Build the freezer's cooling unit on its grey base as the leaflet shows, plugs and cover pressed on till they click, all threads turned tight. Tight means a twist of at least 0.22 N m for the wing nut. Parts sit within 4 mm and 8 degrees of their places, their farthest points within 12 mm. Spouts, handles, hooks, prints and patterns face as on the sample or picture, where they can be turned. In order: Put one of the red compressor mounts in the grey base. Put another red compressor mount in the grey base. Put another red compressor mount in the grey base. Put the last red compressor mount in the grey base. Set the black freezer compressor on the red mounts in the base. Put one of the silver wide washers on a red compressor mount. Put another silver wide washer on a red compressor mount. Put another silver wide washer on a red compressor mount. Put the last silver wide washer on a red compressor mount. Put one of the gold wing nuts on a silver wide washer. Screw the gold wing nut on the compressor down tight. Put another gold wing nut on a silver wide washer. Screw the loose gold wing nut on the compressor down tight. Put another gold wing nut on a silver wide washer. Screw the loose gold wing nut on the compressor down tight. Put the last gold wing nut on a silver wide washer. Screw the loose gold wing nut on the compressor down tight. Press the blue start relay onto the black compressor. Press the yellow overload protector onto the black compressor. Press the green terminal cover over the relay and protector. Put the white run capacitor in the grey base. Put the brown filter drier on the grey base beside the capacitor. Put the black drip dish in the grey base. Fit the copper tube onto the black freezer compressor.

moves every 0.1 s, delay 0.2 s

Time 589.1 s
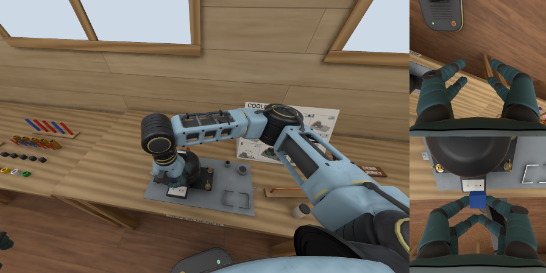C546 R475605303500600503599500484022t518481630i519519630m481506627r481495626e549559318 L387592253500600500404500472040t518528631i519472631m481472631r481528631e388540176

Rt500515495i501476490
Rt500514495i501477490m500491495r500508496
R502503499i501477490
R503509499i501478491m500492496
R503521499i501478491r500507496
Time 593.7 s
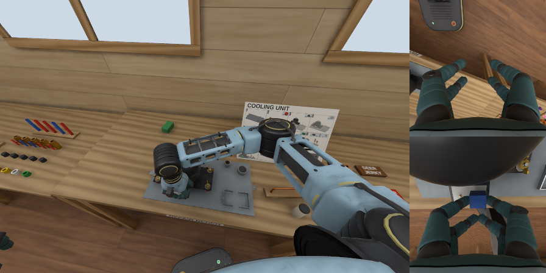C546 R474628302500600504599500485023t518481631i519520631m481507627r481494627e549569317 L386592253500600500404500472040t518528631i519472631m481472631r481528631e388540176

R502503499500500500500i502485495m500498499r500502499
R502504499t500511496i502483493m500496498r500504498
R501505499t500512496i502481493m500494498r500505498
R501506499i502481492m500494497r500506497
R501508499t500513495i502479491m500493496r500507496
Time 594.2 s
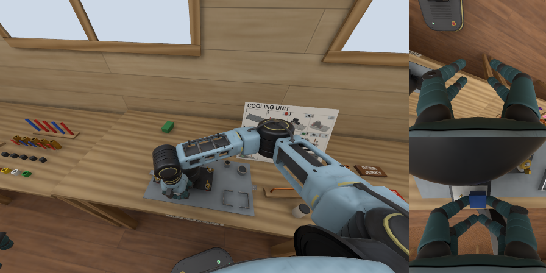C546 R474629302500600504599500485022t518481631i519520630m481507627r481494627e549570317 L387592253500600500404500472040t518528631i519472631m481472631r481528631e388540176

R502509500i502479492r500507497
R502510500i502479491m500493496r500508496
R502511500t500518493i502473488m500487493r500513493
R501512500t500521492i502469485m500483490r500517490
R501500500500500500500t501524489i500466482m500479487r500521487
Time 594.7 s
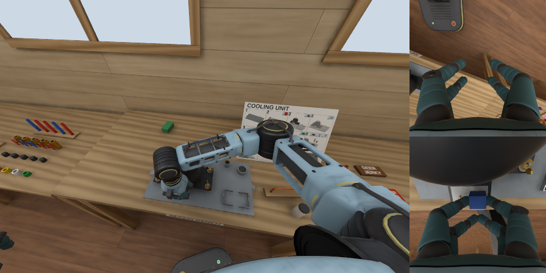C546 R474631303500600505599501485022t518481630i519519630m481506626r481495626e549570317 L386592253500600500404500472040t518528631i519472631m481472631r481528631e388540177

R501499500499500500500
R501497500r500520487
Ri500465481
hold
hold
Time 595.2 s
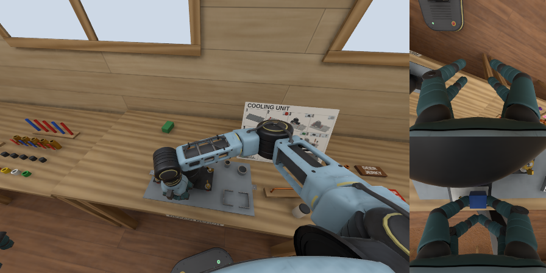C546 R475631302501600505599500485022t519482630i519519630m481506626r481495626e549570316 L387592253500600500404500472040t518528631i519472631m481472631r481528631e388540176

Rt500522491i500468484m500481489r500518489
R501497499t500510497i500484495m500491496r500508496
R502497499500500500500t500499500i500501500m500501500r500499500
R502495499t500497500i500502500m500502500r500497500
R502489499t500496500i500504500m500504500r500496500
R501480499t500499499i500501499m500504500r500496500
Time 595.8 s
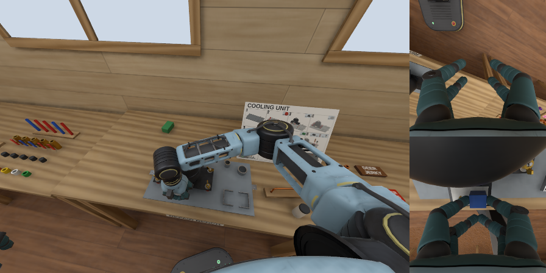C546 R475631302501600504599500485025t519480631i519521631m481507627r481494627e549570316 L387592253500600500404500472040t518528631i519472631m481472631r481528631e388540176

R502463500t500496500i500505500m500509501r500491501
R505448501500501500500t500497500i500502500m500512503r500488503
R522446508500507500500t500497501i500502501m500512503r500487504
R542454515501514500500m500510503r500490503
R561470522501520499500r500493502
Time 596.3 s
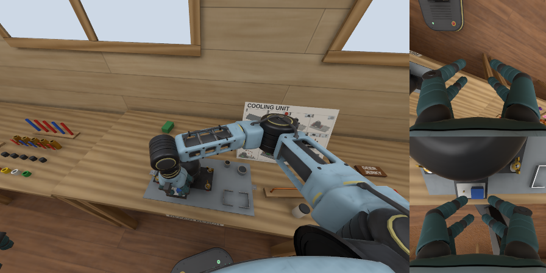C546 R476615303500600505599501483034t519475630i519525630m481519629r481481629e551564318 L387592253500600500404500472040t518528631i519472631m481472631r481528631e388540176

R571483526501523499500m500504501
R575495527501524498500
R575500528501524498500
R575503527501525497500r500499500
R575503527501525497500e565491467
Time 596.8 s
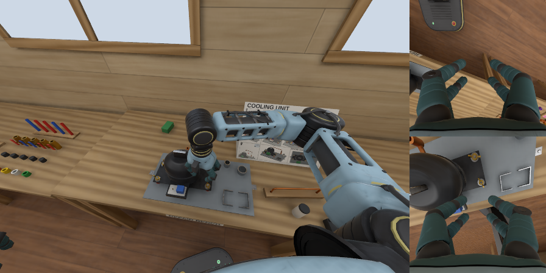C546 R500607313502600506590501456035t519474631i519526631m481525631r481475631e572560316 L386592253500600500404500472040t518528631i519472631m481472631r481528631e388540176

R576504527501525497500
R576504527502525498500
R577504525502525498500
R578504523501525497500
R578504521501526497500
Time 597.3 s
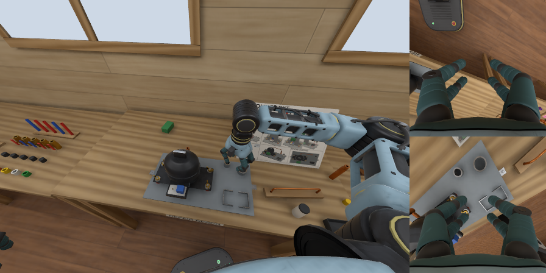C546 R535608326506600506566501425035t519474631i519526631m481525631r481474631e604557298 L386592253500600500404500472040t518528631i519472631m481472631r481528631e388540176

R578504519501526497500
R579504515501527497500
R580504512501527497500
R580503508501527497500
R580504506500527497500
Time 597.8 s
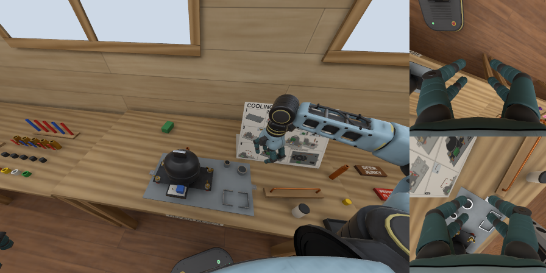C546 R568610334511599504533500406035t519474631i519526631m481525631r481474631e617553280 L386592253500600500404500472040t518528631i519472631m481472631r481528631e388540176

R580504503500528497500
R581504500500528496500
R581504497500528496500e507496476
R581503495500528496500
R581504495500528497500
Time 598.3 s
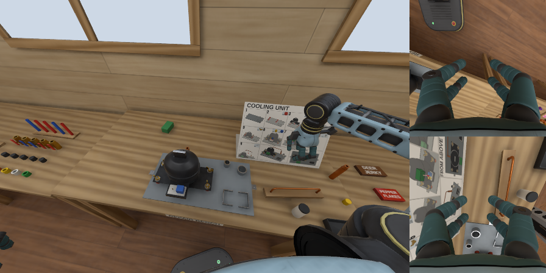C546 R598611336514599499497499400035t519474631i519526631m481525631r481474631e621550268 L386592253500600500404500472040t518528631i519472631m481472631r481528631e387540176

R581504495500528497500
R579504495499527497500
R575503495499526496500
R565503495499523497500
R554502495499519497500
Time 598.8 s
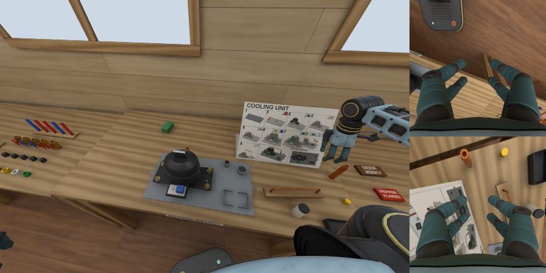C546 R634613335515598491455499411035t519474631i519526631m481525631r481474631e622549264 L386592253500600500404500472040t518528631i519472631m481472631r481528631e387540176

R539501496500513497500i500501500
R526501497500509498500
R514501498500505498500
R506500498
hold
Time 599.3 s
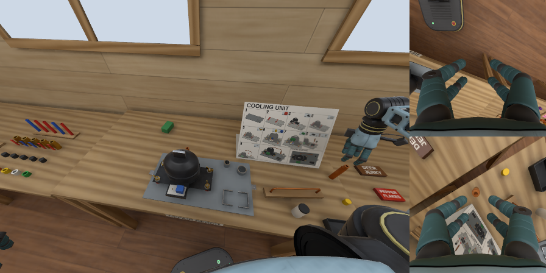C546 R650614333515598487439499421036t519474631i519526631m481525631r481474631e621550267 L386592253500600500404500472040t518528631i519472631m481472631r481528631e387540176

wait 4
R499499499
hold
hold
hold
B496502500
B485507500
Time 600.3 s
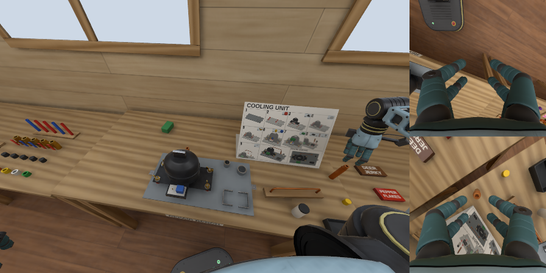C546 R651614333516598487438499422036t519474631i519526631m481525631r481474631e621550268 L386592253500600500404500472040t518528631i519472631m481472631r481528631e387540176

R499499498 B471514499
B459519499
B453522499
B454521499
B462518499
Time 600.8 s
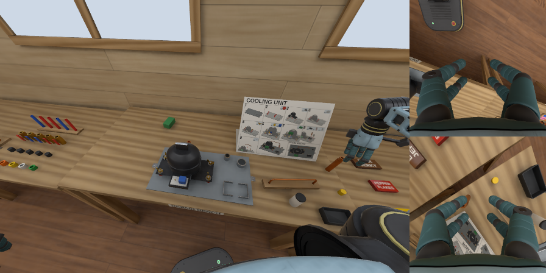C546 R651614332516598486438499422036t519474631i519526631m481525631r481474631e621550268 L386591251500600500404500471040t518528631i519472631m481472631r481528631e388540176

B476511500
hold
hold
hold
hold
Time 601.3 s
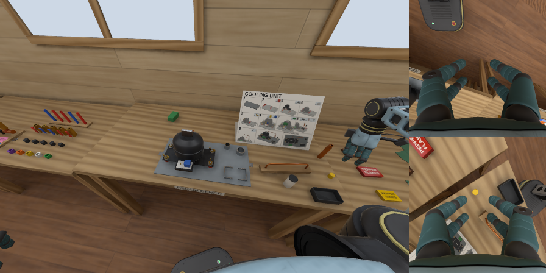C545 R651613334516598487438500422036t519474631i519526631m481525631r481474631e621550270 L386592254500600501404500472040t518528631i519472631m481472631r481528631e387541179

hold
hold
hold
hold
hold
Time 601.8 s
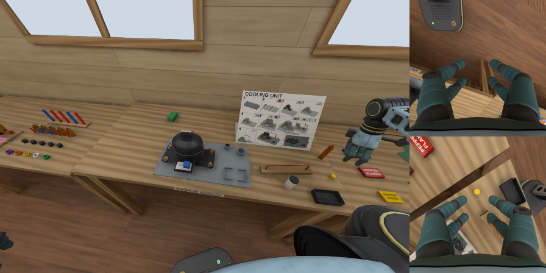C546 R651614333516598487438500422036t519474631i519526631m481525631r481474631e621550268 L386592253500600500404500472040t518528631i519472631m481472631r481528631e387540177

hold
hold
hold
R499506499
R499515499
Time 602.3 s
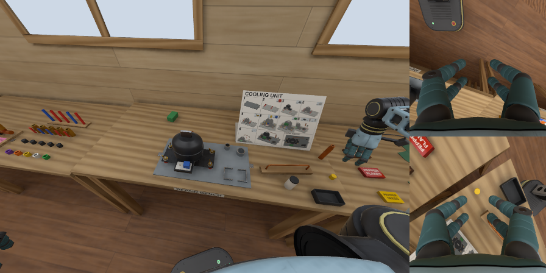C546 R651614333516598487438499422036t519474631i519526631m481525631r481474631e621550268 L386592253500600500404500472040t518528631i519472631m481472631r481528631e387540176

R499530499
R500541500501500500500
R500546499
R500542499
R500531499
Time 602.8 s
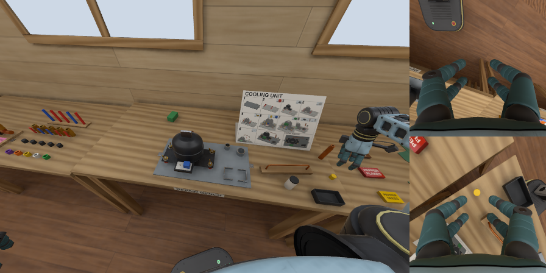C546 R651627333516598487438499422036t519474631i519526631m481525631r481474631e620552270 L386592253500600500404500472040t518528631i519472631m481472631r481528631e387540176

R499520499
R499510499
hold
hold
R500499499
